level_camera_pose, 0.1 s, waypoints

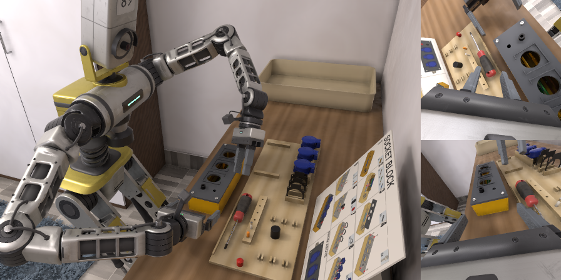R -62 653 723, 35 38 86, 93 0 -38, 110. L 69 597 824, -22 81 -54, -40 44 81, 43. Base. Camera 707, -2 51 86, 100 4 0
R484663431535538586593500462110 L517649456478581446460544581043 B500500500

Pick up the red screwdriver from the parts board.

L518650451477577441423523560042
